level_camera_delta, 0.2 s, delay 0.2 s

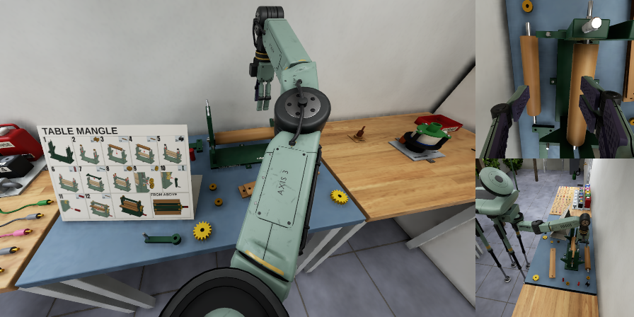R 87 284 636, -1 100 4, 20 5 -98, 67. Base. Camera 515, 0 68 73, 100 0 0

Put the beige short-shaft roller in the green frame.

R500500500500500500500 B523515500
